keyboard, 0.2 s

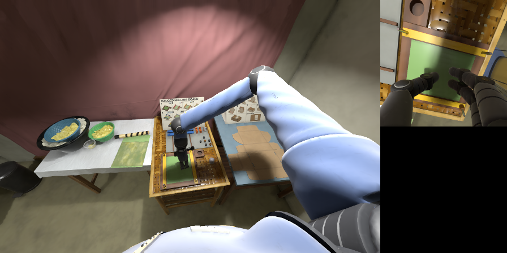R -55 824 439, -1 100 0, 33 0 -94, 20, tips 0 -22 176, 15 21 178, -15 21 178. Base. Camera 934, 0 72 70, 100 0 0

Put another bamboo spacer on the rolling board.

> d33 w32 q3
